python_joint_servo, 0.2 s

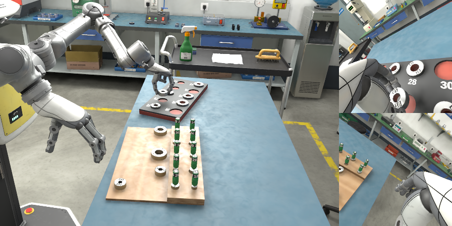R joints 51 94 -16 115 -91 87 -142, 495 -354 262, 0 0 -100, 100 0 0, 104, tips 9 -10 133, 25 112 135, 7 113 135, -11 113 131. L joints 90 97 -107 130 47 -62 98, 571 453 76, 3 2 -100, -87 -49 -4, 38, tips 14 -23 134, 26 -77 135, 6 -77 136, -12 -47 60. Torso joints 590. Base. Camera 795 -954 694, -12 88 -46, 99 15 3
right.servo_j([0.892, 1.633, -0.273, 2.005, -1.588, 1.517, -2.471])
right.gripper.move(0.104)
right.move_thumb(0.009, -0.010, 0.133)
right.move_index(0.025, 0.112, 0.135)
right.move_middle(0.007, 0.113, 0.135)
right.move_ring(-0.011, 0.113, 0.131)
left.servo_j([1.570, 1.699, -1.862, 2.276, 0.813, -1.089, 1.706])
left.gripper.move(0.038)
left.move_thumb(0.014, -0.023, 0.134)
left.move_index(0.026, -0.077, 0.135)
left.move_middle(0.006, -0.077, 0.136)
left.move_ring(-0.012, -0.047, 0.060)
torso.move(0.590)
base.move(0.000, 0.000, 0.000)

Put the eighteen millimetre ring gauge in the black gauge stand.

right.servo_j([0.896, 1.632, -0.274, 2.003, -1.588, 1.520, -2.471])
left.servo_j([1.596, 1.687, -1.922, 2.274, 0.782, -1.072, 1.738])
left.gripper.move(0.024)
left.move_thumb(0.014, -0.034, 0.132)
left.move_index(0.025, -0.072, 0.134)
left.move_middle(0.006, -0.071, 0.134)
left.move_ring(-0.011, -0.046, 0.060)
torso.move(0.589)
